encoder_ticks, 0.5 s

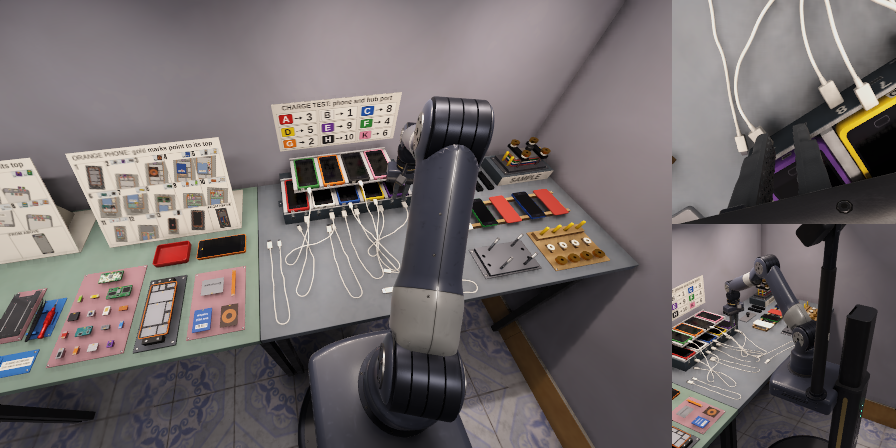R joints 20 55 64 0 62 -3, 586 -187 93, -1 1 -100, 30 95 1, 18. Torso joints 567. Base. Head -11 52. Camera 15 139 735, 60 -12 -79, -19 -98 0
2273,2671,2779,2053,2748,2017,18,567,0,0,2048,1924,2640

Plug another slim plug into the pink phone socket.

2347,2709,2791,2050,2699,2035,18,567,0,0,2048,1924,2640
